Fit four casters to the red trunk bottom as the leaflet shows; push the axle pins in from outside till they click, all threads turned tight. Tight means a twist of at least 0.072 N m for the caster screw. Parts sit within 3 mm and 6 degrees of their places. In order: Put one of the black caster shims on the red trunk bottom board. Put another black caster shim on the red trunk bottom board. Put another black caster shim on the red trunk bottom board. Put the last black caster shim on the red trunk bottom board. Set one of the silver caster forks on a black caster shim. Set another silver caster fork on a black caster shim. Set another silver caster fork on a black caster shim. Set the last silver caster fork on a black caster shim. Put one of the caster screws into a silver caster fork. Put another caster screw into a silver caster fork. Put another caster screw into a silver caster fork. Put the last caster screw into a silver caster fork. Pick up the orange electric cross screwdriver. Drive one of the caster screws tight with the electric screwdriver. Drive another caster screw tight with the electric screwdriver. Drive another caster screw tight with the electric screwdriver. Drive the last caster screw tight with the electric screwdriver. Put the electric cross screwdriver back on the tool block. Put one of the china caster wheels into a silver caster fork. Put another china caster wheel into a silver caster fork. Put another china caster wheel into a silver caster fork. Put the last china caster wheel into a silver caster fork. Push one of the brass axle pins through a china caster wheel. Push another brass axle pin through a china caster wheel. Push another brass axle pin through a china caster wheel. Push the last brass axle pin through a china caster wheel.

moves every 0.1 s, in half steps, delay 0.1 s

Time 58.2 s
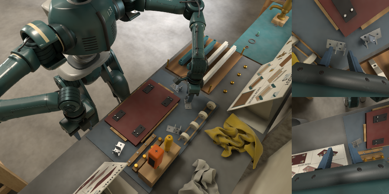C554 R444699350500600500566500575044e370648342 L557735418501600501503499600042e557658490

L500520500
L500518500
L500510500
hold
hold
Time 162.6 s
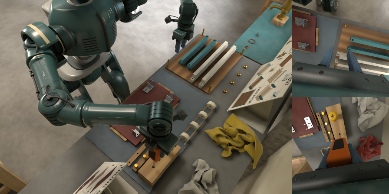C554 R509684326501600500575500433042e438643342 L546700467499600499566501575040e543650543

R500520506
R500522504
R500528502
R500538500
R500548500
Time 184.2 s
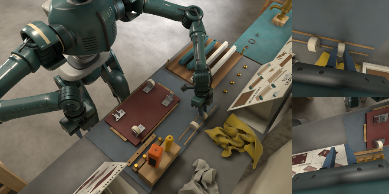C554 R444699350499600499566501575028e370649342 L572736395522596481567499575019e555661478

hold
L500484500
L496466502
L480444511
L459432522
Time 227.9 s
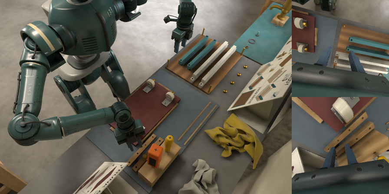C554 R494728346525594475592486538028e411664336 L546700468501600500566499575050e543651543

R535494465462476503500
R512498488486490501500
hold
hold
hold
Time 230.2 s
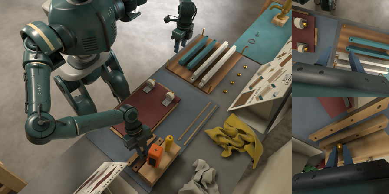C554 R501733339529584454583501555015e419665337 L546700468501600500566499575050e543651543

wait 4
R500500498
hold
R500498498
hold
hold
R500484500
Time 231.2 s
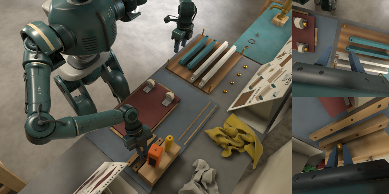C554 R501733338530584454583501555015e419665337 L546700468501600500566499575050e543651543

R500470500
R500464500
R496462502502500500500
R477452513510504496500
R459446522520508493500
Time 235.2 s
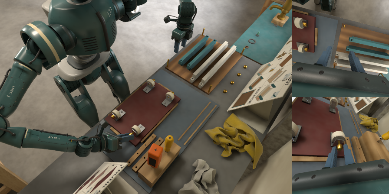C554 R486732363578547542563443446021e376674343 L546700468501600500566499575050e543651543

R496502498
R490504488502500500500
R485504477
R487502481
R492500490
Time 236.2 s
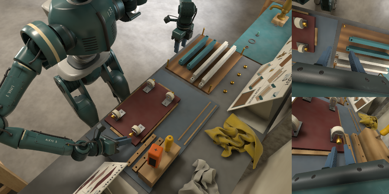C554 R484732359578546542563444446016e374674344 L546700468501600500566499575050e543651543

hold
hold
hold
R502498500
R506498506
R512500512
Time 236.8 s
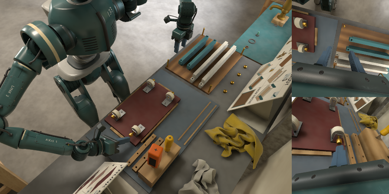C554 R484732359578546542563444446000e374674344 L546700468501600500566499575050e543651543

R515500517
R515500519
R519500527
R521498531
R515498523
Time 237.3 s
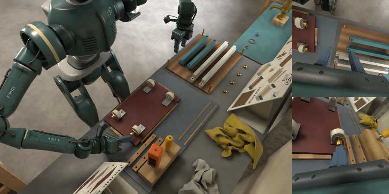C554 R486732362578547541562444446000e376675343 L546700467502600500566499575050e543651543

hold
hold
hold
R502498506
R496494500502498498540
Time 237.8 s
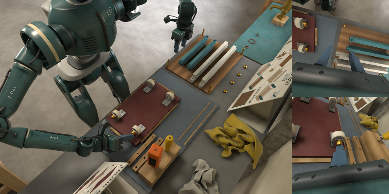C554 R487732363578547541562444446000e377675343 L546700468501600500566499575050e543651543

R490478492498496500540
R482454487494494502540
R476434493486484507540
R472424503475472513540
R470420505469468515533
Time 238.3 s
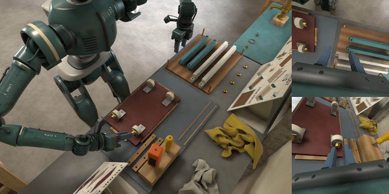C554 R484723362574550544567443453027e374668342 L546700468501600500566499575050e543651543

R468422505469468515500
R466420503469468515500
R468426501471470515500
R482454501482480509500
R496486502494492504500
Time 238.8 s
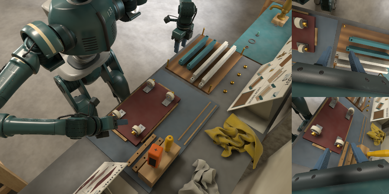C554 R475701362552572545583445491060e372657341 L546700468501600500566499575050e543651543

R500498502
hold
hold
hold
hold
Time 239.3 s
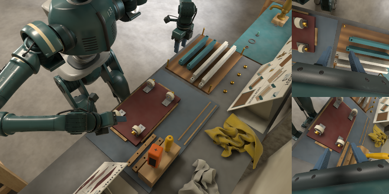C554 R474699363549575545585447496060e373657341 L546700468501600500566499575050e543651543

hold
hold
hold
hold
hold
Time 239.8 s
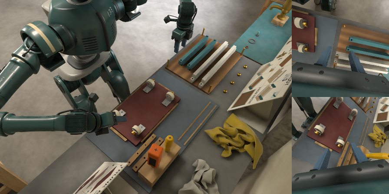C554 R474699363549575545584447496060e373657341 L546700468501600500566499575050e543651543

done
